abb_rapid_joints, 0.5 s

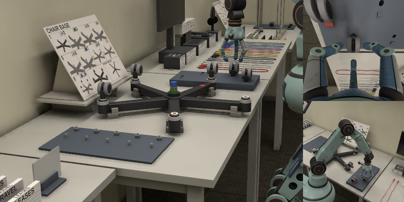R joints 37 27 117 9 30 -15, 328 -263 111, 0 1 -100, 87 -50 -1, 57, tips 0 -37 146, 31 18 146, -32 19 147. Torso joints 285. Base. Camera -111 2016 582, 34 -90 -28, -94 -34 -2
MoveAbsJ [37.3,27.4,117.3,9.0,30.2,-15.3], vmax, fine, tool0;
g_MoveTo 56.8;
Set_thumb [0.0,-36.7,146.4];
Set_index [31.1,17.8,146.4];
Set_middle [-31.5,18.6,146.7];
Set_torso [285.3];
Set_base [0.0,0.0,0.0];

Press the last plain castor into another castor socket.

MoveAbsJ [36.9,32.5,117.2,10.6,25.2,-16.2], vmax, fine, tool0;
g_MoveTo 56.7;
Set_thumb [0.0,-36.9,146.4];
Set_index [30.5,18.0,146.3];
Set_middle [-30.9,18.0,146.8];
Set_base [0.1,0.2,0.0];
